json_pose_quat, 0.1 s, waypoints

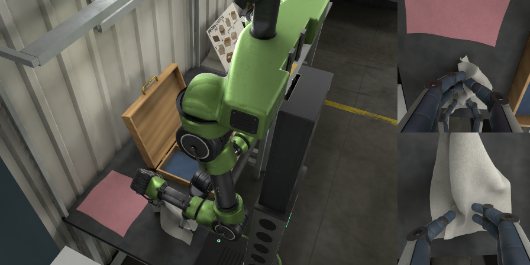R 208 138 34, 24 0 -97, 4 -100 1, 29, tips 0 -23 145, 12 22 146, -12 22 147. L 328 144 102, 0 0 -100, 1 -100 0, 0, tips 0 9 146, 12 -5 148, -12 -6 147. Base. Camera -185 785 1357, 31 -61 -73, -89 -45 0
{"right": {"position": [0.208, 0.138, 0.034], "rotation": [0.003, 0.992, 0.018, 0.122], "gripper": 0.029, "thumb": [0.000, -0.023, 0.145], "index": [0.012, 0.022, 0.146], "middle": [-0.012, 0.022, 0.147]}, "left": {"position": [0.328, 0.144, 0.102], "rotation": [0.000, -1.000, -0.003, -0.001], "gripper": 0.000, "thumb": [0.000, 0.009, 0.146], "index": [0.012, -0.005, 0.148], "middle": [-0.012, -0.006, 0.147]}, "base": [0.000, 0.000, 0.000]}

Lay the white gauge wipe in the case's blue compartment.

{"right": {"position": [0.211, 0.139, 0.028], "rotation": [-0.001, 0.993, 0.017, 0.120], "thumb": [0.000, -0.024, 0.145], "index": [0.012, 0.023, 0.146], "middle": [-0.012, 0.022, 0.146]}, "left": {"position": [0.328, 0.143, 0.102], "thumb": [0.000, -0.015, 0.133], "index": [0.012, 0.015, 0.138], "middle": [-0.012, 0.012, 0.138]}, "base": [0.000, 0.001, 0.000]}
